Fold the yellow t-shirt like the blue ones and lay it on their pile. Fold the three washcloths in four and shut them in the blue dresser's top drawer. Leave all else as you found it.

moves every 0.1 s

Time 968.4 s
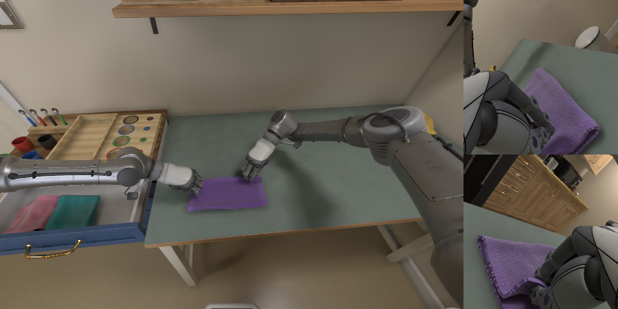C546 R520647360474596485438472427000t519550631i523562636m506560634r489555631e588568326 L467645343524594523403522511000t520443629i527439636m506449631r489446631e365565293 E500546

Rt503529483 Lt502479487i494525489m500503499r500498500
Rt503529483 Lt502479487
Rt503529483 Li494523490r500499500
Rt503529483 L501499501499503502500t503485490i495520491m500501499r500499500
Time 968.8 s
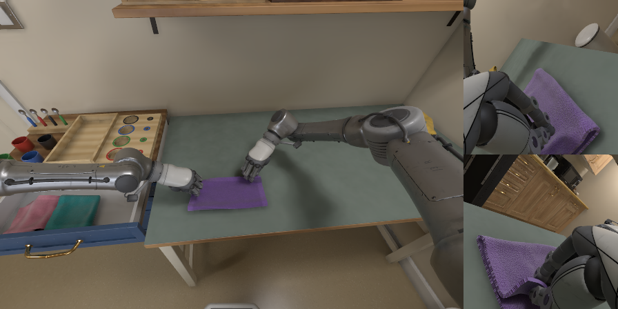C546 R520647360474596485438472427000t519550631i523562636m506560634r489555631e588568326 L467645343524594525403522511000t520443629i526439636m506450631r489445631e364565292 E500546

Rt503529483 L502497503497508505500t500499498i497511496m500497502r500498500
Rt503529483 L503496504496511507500t497516504i500499500m500490504r500493500
Rt503529483 L504496505495512507500t497516504i501499501m500491504r500496500
Rt503529483 L503496505495512507500t497518504i501495501m500490503r500495500
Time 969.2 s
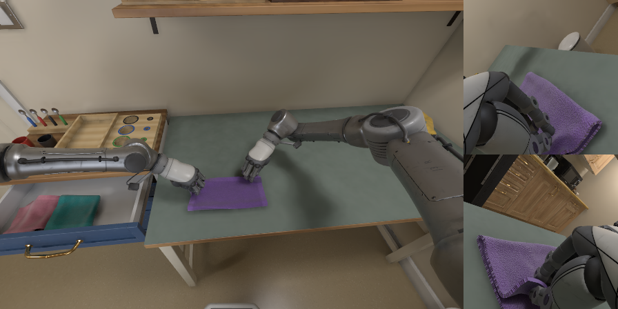C546 R520647360474596485438472427000t519550631i523562636m506560634r489555631e588568326 L467644345519597517404515524000t518454631i526439637m506442635r489440631e369563299 E500546

Rt503529483 L503496505495512508500t498509502i500498500m500496501r500499500
Rt503529483 L502496505496512508500t499506501i499496499m500495500r500495500
Rt503529483 L503496505496512507500t500502500i499499499m500497500r500497500
Rt503529483 L503498506496512506500t499504500i499496500m500495500r500495500
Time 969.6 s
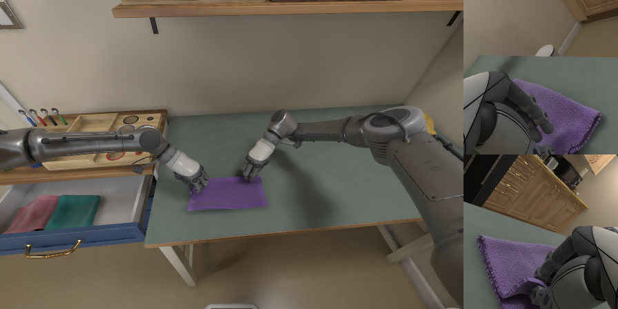C546 R520647360474596485438472427000t519550631i523562636m506560634r489555631e588568326 L468643347511599508409507540013t516464633i526435636m506436635r489435631e376562307 E500546

Rt503529483 L502499507497513505500t500501500i500498500m500498500r500498500e522500519
Rt503529483 L501500507498513504500t499504501i500496500m500496500r500496500
Rt503529483 L502500508498513503500t500501501i500499500m500498500r500498500
Rt503529483 L502501508498513503500t500503501i499497499m500496500r500496500
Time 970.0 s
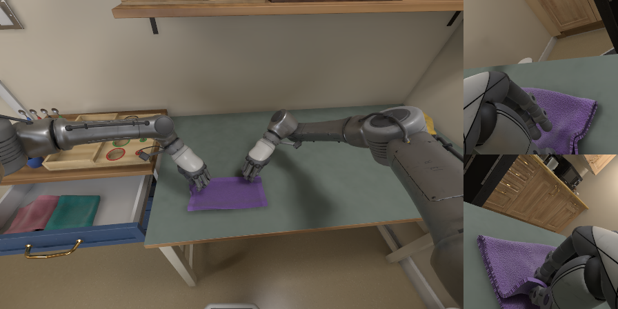C546 R520647360474596485438472427000t519550631i523562636m506560634r489555631e588568326 L468643350507600502418504557020t516468634i525431636m506432635r488432631e384563313 E500546

Rt503529483 L502501507499513503500t500499500i499500499m500499500r500499500
Rt503529483 L502500507499513503500t500502500i500497499m500497500r500497500
Rt503529483 L502500507498513504500i500498500
Rt503529483 L501502505499509503500
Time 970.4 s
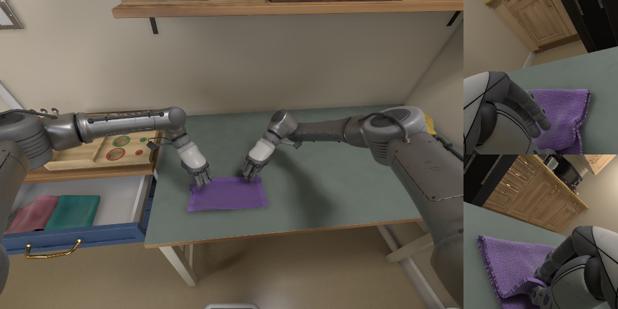C546 R520647360474596485438472427000t519550631i523562636m506560634r489555631e588568326 L469644353502600499431503572024t515469634i525429635m506429635r488428631e393564319 E500546

Rt503529483 L501505502t500501500
Rt503529483 L500506499
Rt503529483 L499506499
Rt503529483 L500506499
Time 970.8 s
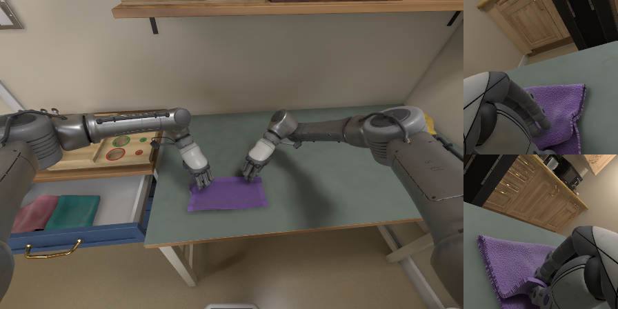C546 R520647360474596485438472427000t519550631i523562636m506560634r489555631e588568326 L469646354501600499433502574025t515470634i525428635m506428635r488428631e395566320 E500546

Rt503529483 L500507499
Rt503529483 L500505499
Rt503529483
Rt503529483
Rt503529483
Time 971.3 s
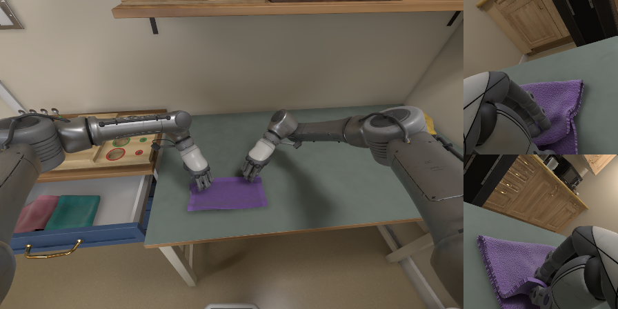C546 R520647360474596485438472427000t519550631i523562636m506560634r489555631e588568326 L469649354501600499433502574025t515470634i525429635m506429635r488428631e396567320 E500546

Rt503529483 Lt500499500r500501500
Rt503529483 L500500498t500497500i500501500r500503500
Rt503529483 L500501498500501500500t500499500i501500500e505499503
Rt503529483 L501501498t500498500i500503500m500503500
Rt503529483 L501500498t500497499i500502500m500501500r500504500
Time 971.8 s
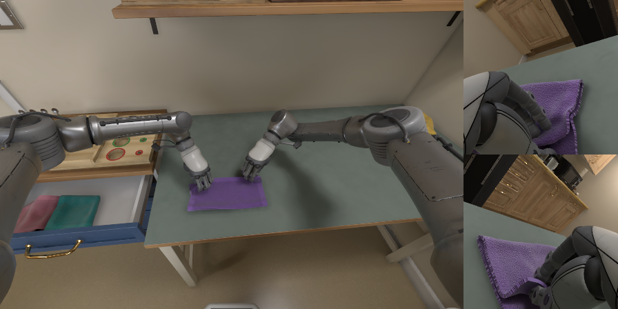C546 R520647360474596485438472427000t519550631i523562636m506560634r489555631e588568326 L469649354501600499433502574021t516468634i525430635m506430635r488431631e396567320 E500546

Rt503529483 L501500497t500501500i499500500r500501500
Rt503529483 Lt500498500i500502500m500502500r500502500
Rt503529483 L501499498t500497500i500504500m500504500r500502500
Rt503529483 L501499498r500503500
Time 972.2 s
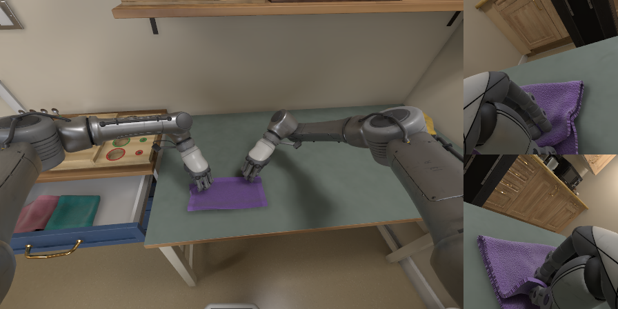C546 R520647360474596485438472427000t519550631i523562636m506560634r489555631e588568326 L469649353501600499433502575016t516465634i525433635m506433635r489434631e396567320 E500546

Rt503529483 L501499498t501496500i500505500m500504500r500504500
Rt503529483 L501500498i500505500m500504500
Rt503529483 Lt500497500i500505500m500504500r500505500
Rt503529483 Lt500497500i500506500m500505500r500505500
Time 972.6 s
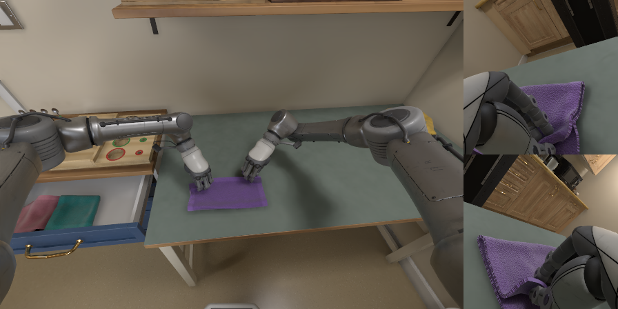C546 R520647360474596485438472427000t519550631i523562636m506560634r489555631e588568326 L470649353501600499433502575008t517462634i525438636m506437635r489439631e396567320 E500546

Rt503529483 Lt500497500i500506499m500505500r500505500
Rt503529483 Lt501496500i500507499m500505500r500505500
Rt503529483 Li500507499m500505500r500506500
Rt503529483 Lt501494500m500506500r500506500
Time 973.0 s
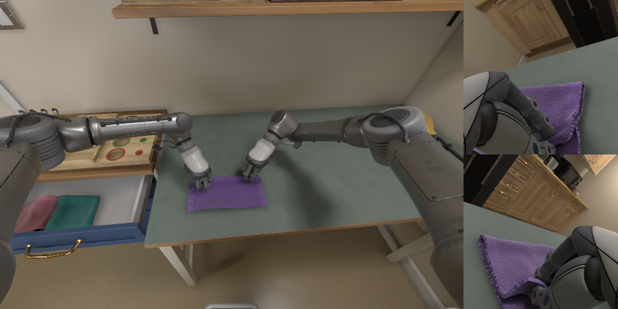C546 R520647360474595485438472427000t519550631i523562636m506560634r489555631e588568326 L470649353501600499433502575004t516462635i526442636m507441636r488444632e396567320 E500546

Rt503529483 Lt500498500i499506499m500506500
Rt503529483 Li499502499m500507499
Rt503529483 Lt501491498i498506498m500504498
Rt503529483 Lt502485496i498507497m500505497
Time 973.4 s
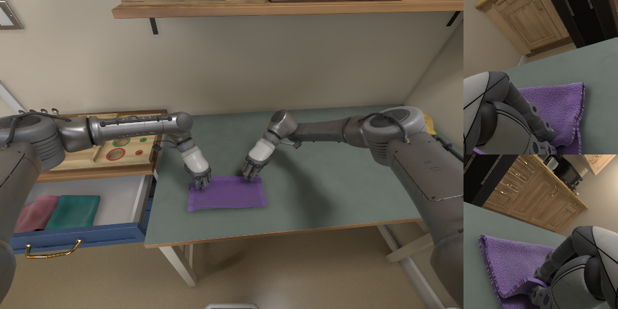C546 R520647360474595485438472427000t519550631i523562636m506560634r489555631e588568326 L470649353502600499433502575002t516463636i525445636m507444637r488446633e396567320 E500546

Rt503529483 Lt502480494i498508497m499505496
Rt503529483 Lt502481494m499506497
Rt503529483 Lt502481494i498508497
Rt503529483 Lt502482494
Rt503529483 L500500499t502481494
Rt503529483 Lt502481494
Rt503529483 Lt502481494
Rt503529483 Lt502481494
Rt503529483 Lt502481494
Rt503529483 Lt502481494
Rt503529483 Lt502481494
Rt503529483 Lt502481494
Rt503529483 Lt502481494
Rt503529483 Lt502481494
Rt503529483 Lt502481494
Rt503529483 L500497498501500502500t502481494
Rt503529483 L501494496504500504500t502481494
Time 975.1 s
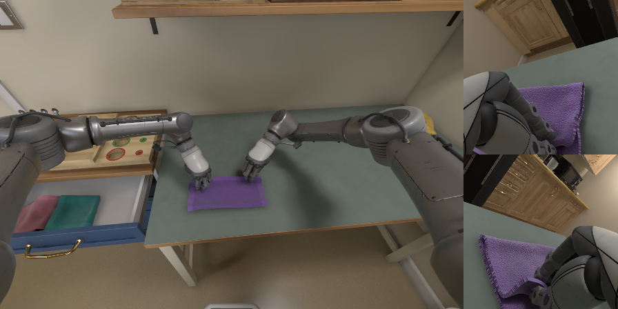C546 R520647360474595485438472427000t519550631i523562636m506560634r489555631e588568326 L470649353500600499433501575002t516463636i525446636m506444636r488446633e396566320 E500546

Rt503529483 L502492495505500505500t502481494
Rt503529483 L503491495506499505500t502481494
Rt503529483 L503491495506499505500t502481494
Rt503529483 L503491495505500504500t502481494
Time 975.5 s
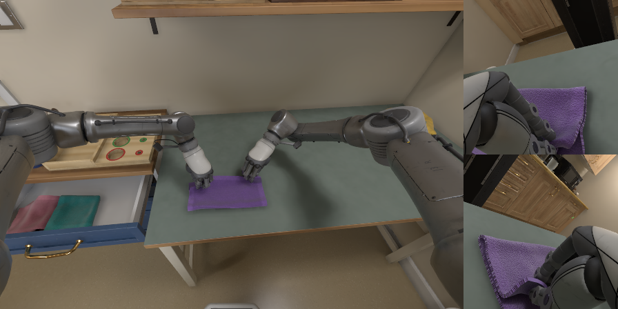C546 R520647360474595485438472427000t519550631i523562636m506560634r489555631e588568326 L471646351493599507433490574002t516463636i525446636m506444636r488447632e395562320 E500546

Rt503529483 L503491495505500504500t502481494
Rt503529483 L503491495505500505500t502481494
Rt503529483 L503491495506500505500t502481494
Rt503529483 L503491494506500505500t502481494
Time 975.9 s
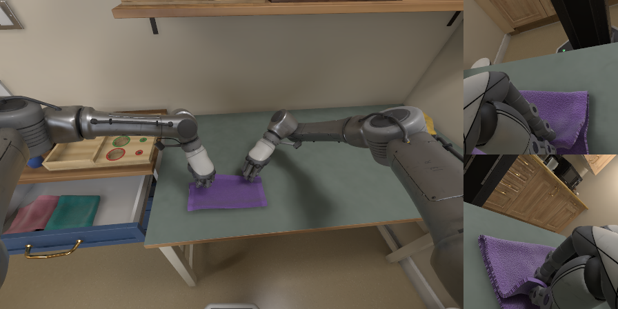C546 R520647360474595485438472427000t519550631i523562636m506560634r489555631e588568326 L472642350486598515434480573002t516463636i525446636m506444636r488447632e395557321 E500546

Rt503529483 L502493496t502481494
Rt503529483 L501496498501500501500t502481494
Rt503529483 Lt502481494
Rt503529483 Lt502481494
Rt503529483 Lt502481494
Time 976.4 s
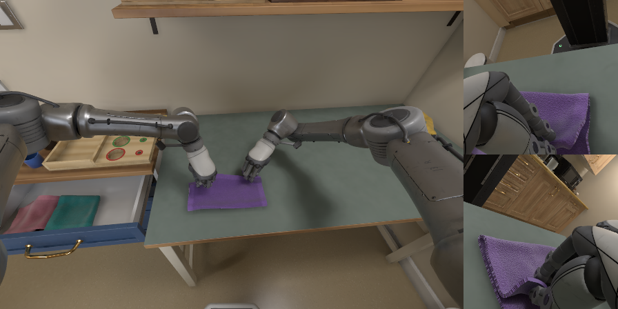C546 R520647360474595485438472427000t519550631i523562636m506560634r489555631e588568326 L472640349483597518435476572002t516463636i525446636m506444636r488447632e395555321 E500546

Rt503529483 L498501498503499503500t502481494
Rt503529483 L497503498507498506500t502481494e505495503
Rt503529483 L496503499509497508500t502481494
Rt503529483 L496503499509497509500t502481494
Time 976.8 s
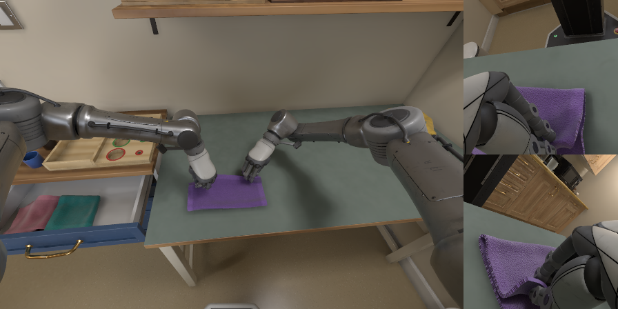C546 R520647360474595485438472427000t519550631i523562636m506560635r489555631e588568326 L471642350476594525435465568001t516463636i525446635m506445636r488447632e396553322 E500546

Rt503529483 L496504498509497509500t502481494
Rt503529483 L496504499509497508500t502481494
Rt503529483 L496505499506497506500t502481494r500504498
Rt503529484 L497506499t502481494
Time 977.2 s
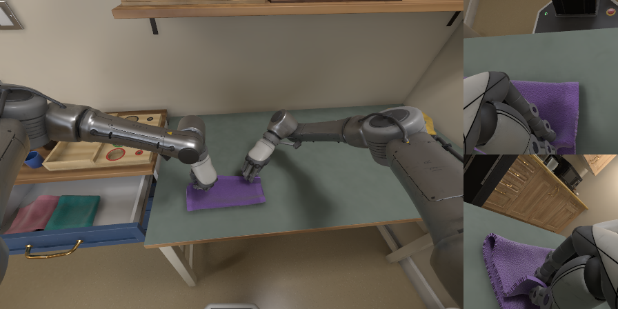C546 R519647360474595485438472427000t519550631i523562636m506560635r489555631e588568326 L469644350464587534437451560001t516463636i525447635m506445636r488445633e398553323 E500546

Rt503529484 L497506499501498501500t502481494
Rt503529484 L497506499t502481494
Rt503529483 L497507499500498500500t502481494
Rt503529483 L498507499t502481494
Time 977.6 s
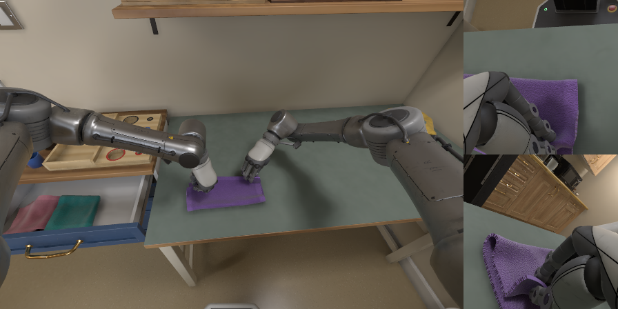C546 R519647360474595485438472427000t519550632i523562636m506560635r489555631e588568326 L468646350463587534436450559001t516463636i525447635m506445636r488446633e398555323 E500546

Rt503529483 L498505499497499497500t502481494
Rt503529483 L497502499494499494500t502481494
Rt503529483 L496501500492499492500t502481494r501504498
Rt503529483 L497500500492499491500t502481494
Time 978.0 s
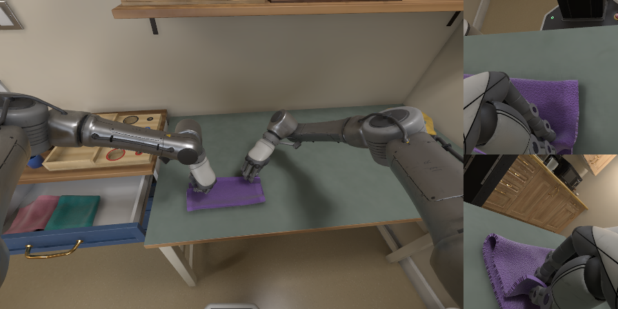C546 R519647360474595485438472427000t519550632i523562636m506560635r489555631e588568326 L468648350470591528433459561001t516463636i525446635m506445636r488446632e396557322 E500546

Rt503529483 L497501500491499490500t502481494
Rt503529483 L497501500491500490500t502481494
Rt503529483 L497501500491500491500t502481494
Rt503529483 L497501500491499491500t502481494
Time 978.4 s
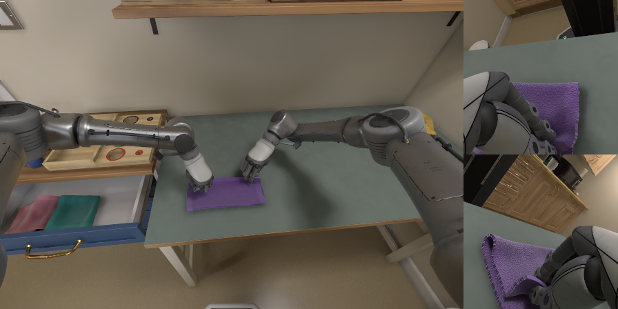C546 R519648360474595485438472427000t519550632i523562636m506560635r489555631e588568326 L468649350483597516428477566001t516463636i525446635m506445636r488446632e393560319 E500546

Rt503529483 L498500500494499493500t502481494
Rt503529483 Lt502481494
Rt503529483 Lt502481494
Rt503529483 Lt502481494
Rt503529483 Lt502481494
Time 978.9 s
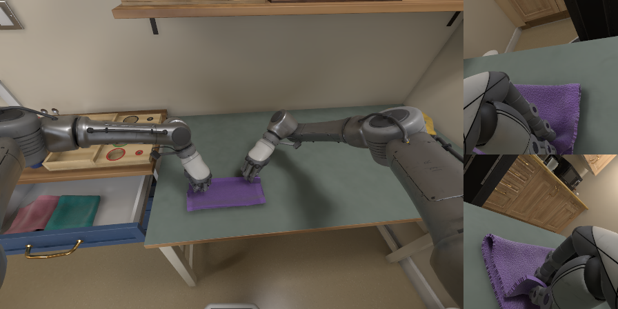C546 R519648360474595485438472427000t519550632i523562636m506560635r489555631e588568326 L468649350488599511427484566001t516463636i525446636m506445636r489446632e391562318 E500546

Rt503529483 L498499501497499497500t502481494e502503501
Rt503529483 L496499503493498493500t502481494r500504498
Rt503529483 L495500504493497492500t502483495i499506498m500503498r500502498
Rt503529483 L495500503494496492500t502487497i499503499m500502498r500501499
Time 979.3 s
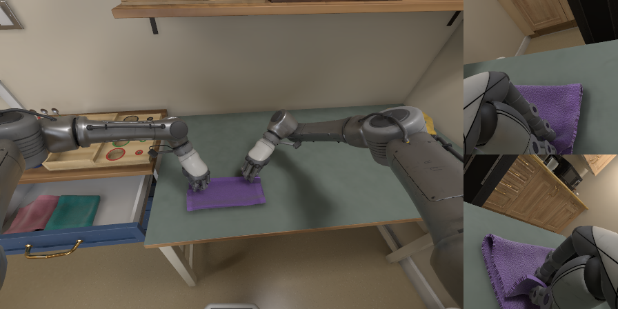C546 R519647360474595485438472427000t519550632i523562636m506560635r489555631e588568326 L467649351496600504425494565002t516463636i525446636m506444636r488444632e391563318 E500546

Rt503529483 L496500501496494495500t501494498i500495500m500497499r500496499
Rt503529483 L495500500498492498500t501495499i500496500m500499499r500499499
Rt503529483 L495499501499490500500t501495498i500492500m500498499r501498498
Rt503529483 L495499501500490500500t501494498i500494499m500501499r501501499
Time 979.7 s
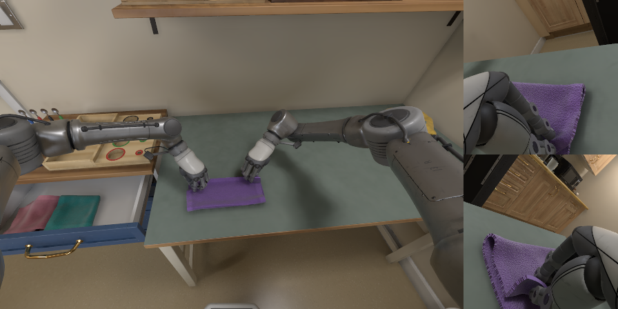C546 R520647360474595485438472427000t519550632i523562636m506560635r489555631e588568326 L466649351500600499418500557003t517460635i525442637m507440636r488440632e388565315 E500546

Rt503529483 L495500500500491500500t501497499i500493497m500498499r501498499
Rt503529483 L495499500500491500500t500498499i500495498m500500499r500499499e494498496
Rt503529483 L496499500500493499500t500503499i500494499m500497498r500495499e495497497
Rt503529483 L496499500500495499500t499504500i500500501
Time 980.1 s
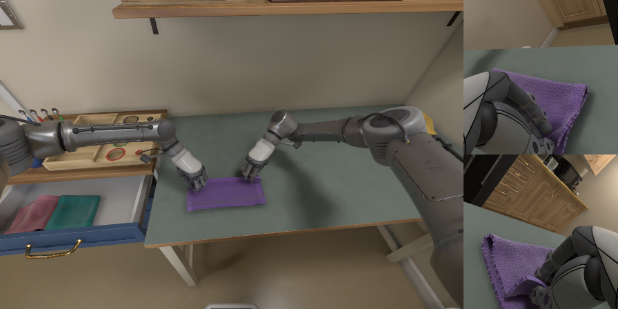C546 R520647360474595485438472427000t519550632i523562636m506560635r489555631e588568326 L464649352500600499412500547006t517458633i525434634m507437635r489437631e385563314 E500546

Rt503529483 L496500500500496500500t499508501i500499501m499495499r500493500
Rt503529483 L496499501500496500500t498509501i500496501m499492500r500491500
Rt503529483 Lt498511500i500492500m499489499r499488500
Rt503529483 L499499499t498511500i500490500m500487499r499487500
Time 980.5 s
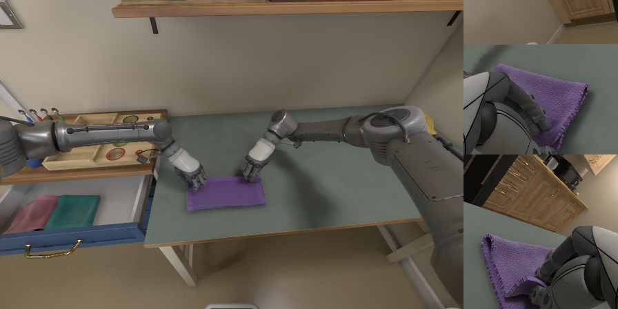C546 R520647360474596485438472427000t519550632i523562636m506560635r489555631e588568326 L463649352500600499409501542024t515468634i525430635m506427634r489426631e383563312 E500546

Rt503529483 Lt499509500i500492500m500488500r500493500
Rt503529483 Lm501497501r500499501
Rt503529483 Lm501502501
Rt503529483 Lm500504501
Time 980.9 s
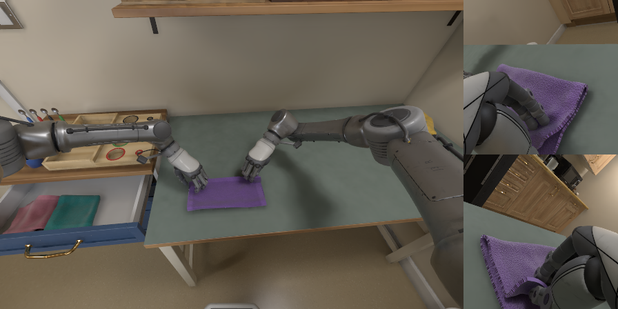C546 R520647360474596485438472427000t519550632i523562636m506560635r489555631e588568326 L463649352500600499409501542040t514477634i525422635m507419635r488420631e383563312 E500546

Rt503529483
Rt503529483
Rt503529483 Lm500501500
Rt503529483 L501498499
Rt503529483 L501491499
Rt503529483 L500485499501500501500
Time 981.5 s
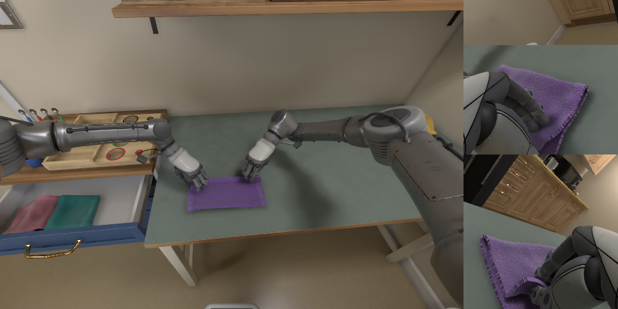C546 R520647360474596485438472427000t519550632i523562636m506560635r489555631e588568326 L463648352500600499409501542039t514477634i525422635m506421635r488421632e383562312 E500546

Rt503529483 L498484500
Rt503529483 L496486501501500502500
Rt503529483 L492489503502500503500
Rt503529483 L489491505502500504500
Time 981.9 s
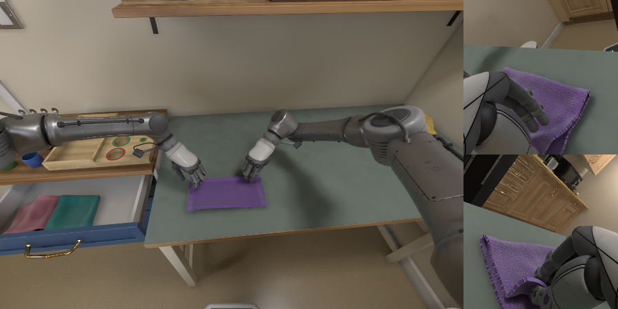C546 R520647360474596485438472427000t519550632i523562636m506560635r489555631e588568326 L461642353497600501409497542039t514477634i525422635m506421635r488421632e381558312 E500546

Rt503529483 L492495503
Rt503529483 L497498501501500501500
Rt503529483 L500499499
Rt503529483
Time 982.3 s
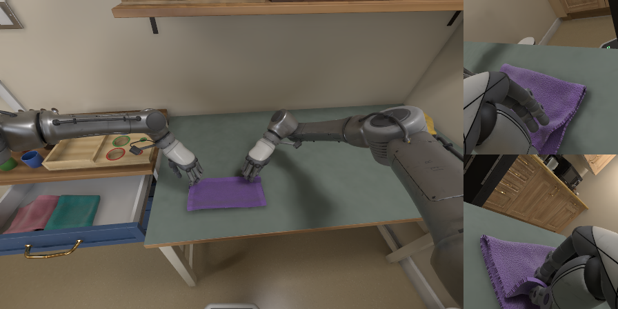C546 R520647360474596485438472427000t519550632i523562636m506560635r489555631e588568326 L458641354495600503410494542039t514477634i525422635m506421635r488421632e380557311 E500546

Rt503529483 L502500499500501500500
Rt503529483 L505502501500504500500
Rt503529483 L508504503500508500500
Rt503529483 L508505503500510500500
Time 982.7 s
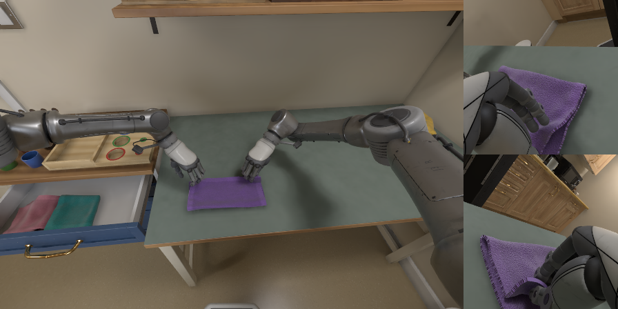C546 R520647360474596485438472427000t519550632i523562636m506560635r489555631e588568326 L460642355495600503412495548039t514477634i525422635m506421635r488421632e383558313 E500546

Rt503529483 L507506502500509500500e516506511
Rt503529483 L504506501500508500500
Rt503529483 L502506500500507500500
Rt503529483 L500507499
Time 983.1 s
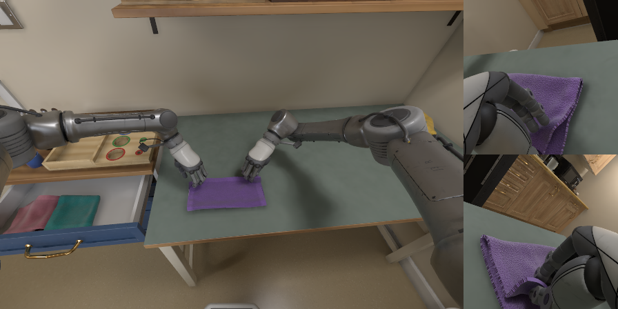C546 R520647360474596485438472427000t519550632i523562636m506560635r489555631e588568326 L462645356496600503419495558039t514477634i525422635m506421635r488421632e388561316 E500546

Rt503529483 L498508499
Rt503529483 L496508499
Rt503529483 L495507499
Rt503529483 L497504499
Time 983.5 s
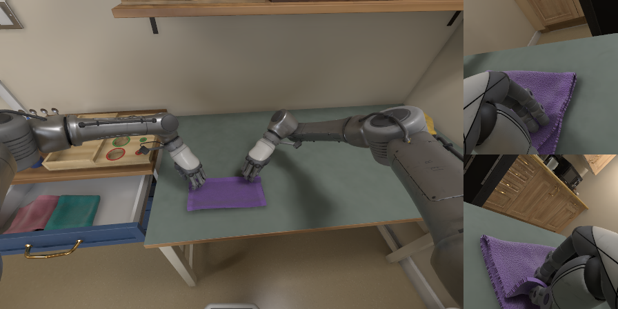C546 R520647360474596485438472427000t519550632i523562636m506560635r489555631e588568326 L461648356496600503419495559039t514477634i525422635m506421635r488421632e388563316 E500546

Rt503529483
Rt503529483
Rt503529483
Rt503528484
R500499499499500497500t502519491i499482493m500493497r500502500
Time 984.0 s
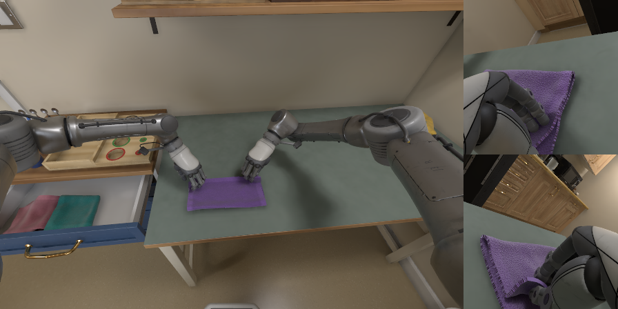C546 R520647360475596485437472427000t519550632i523562636m506560635r489555631e588568326 L460649356496600503419495559039t514477634i525422635m506421635r488421632e388563316 E500546

R500499500498500494500t499502499i501493497m501498499r500505500 Lm501501500
R499499501498500493500t498489502i501500499m501502500r500508500
R499500501498500493500t498489503i500499499m501502501r500506500
R499499500498500493500t497486503i499502500m500505501r500506500
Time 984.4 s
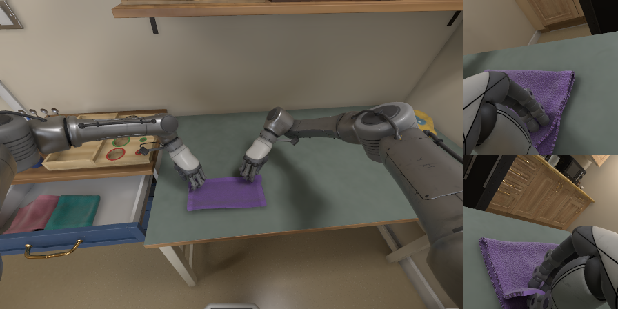C546 R520647361483597482435475428003t517542633i525562635m507561635r489562631e584567328 L460649356496600503419495559039t514477634i525422635m507421635r488421632e388563316 E500546

R500499500499500493500t499493501i500502500m500503500r500503500
R500500500502500495500t499495500i500505500m500505500r500505500 Li500500501
R501500500504500497500t500501500i500501500m500501500r500501500 Lm499500500
R502500500505500497500t500498500i500504500m500503500r500503500
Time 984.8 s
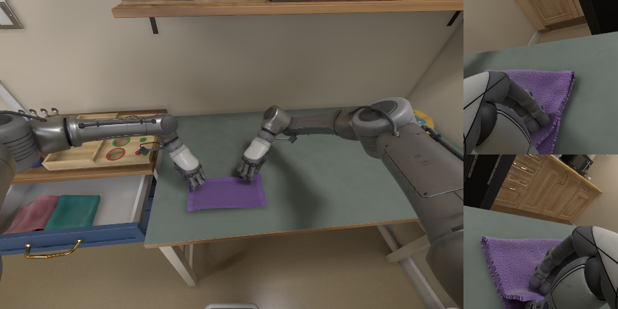C546 R520648362491598484433483427015t516535635i525566635m507566635r489566631e582564329 L460649356496600503419495559039t514477634i525422636m507421635r488421632e388563316 E500546

R502499500506500497500t500499500i500502500m500501500
R502499500506500497500t499495500i500505500m500505500r500505500 Li500499500
R503500500506500497500t500499500i500501500m500501500r500501500
R503500500505500497500t499497500i500503500m500504500r500503500 Li500499499
